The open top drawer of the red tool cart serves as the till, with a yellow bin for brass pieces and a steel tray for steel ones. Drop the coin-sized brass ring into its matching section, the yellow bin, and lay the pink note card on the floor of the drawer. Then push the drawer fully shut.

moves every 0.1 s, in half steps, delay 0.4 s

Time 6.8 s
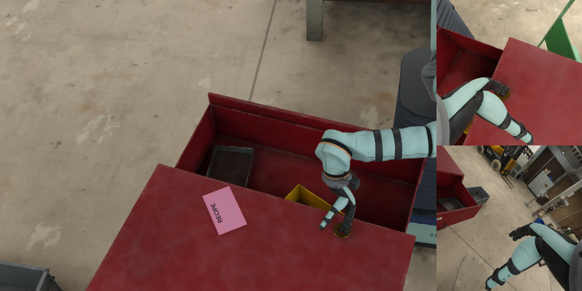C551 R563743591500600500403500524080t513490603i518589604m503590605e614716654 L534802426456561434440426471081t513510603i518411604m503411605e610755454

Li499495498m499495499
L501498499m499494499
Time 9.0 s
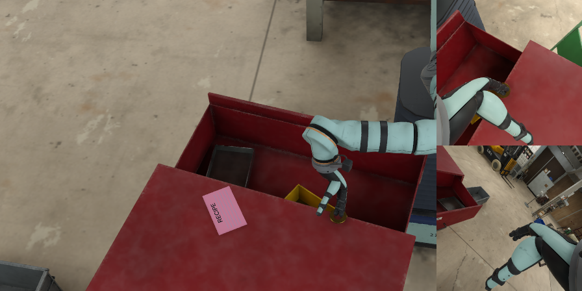C551 R563744591500600500403500524080t513490603i518589604m503590605e614716654 L533798435468562428445426461081t513511603i518411604m503410606e604757454

L522494526488492524500t500488501i500512500m500511500
L523494531486492526500t500488500i500512500m500511500e534490499
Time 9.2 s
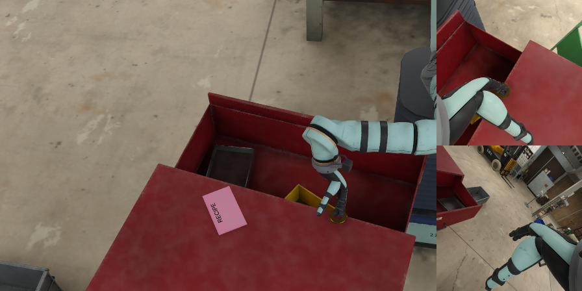C551 R563744591500600500403500524080t513490603i518589604m503590605e614716654 L533798435468561428445426461081t513511603i518411604m503410606e604757454

L525496532486492526500t500489500i500511500m500512500
L523496531486490526500t500489500i500512500m500512500
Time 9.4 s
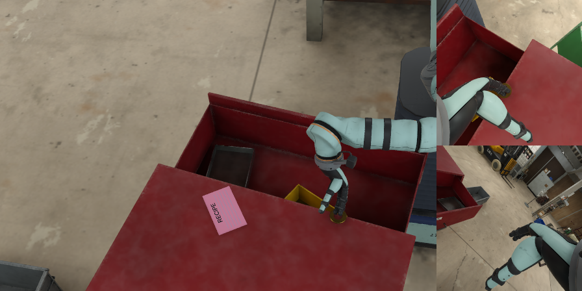C551 R563744591500600500403500524080t513490603i518589604m503590605e614716654 L534798436466557425451421463076t513506604i518419605m503415606e606756454

L522496529486490526500t500489500i500512500m500512500
L522498529488492524500t500490500i500511500m500513500
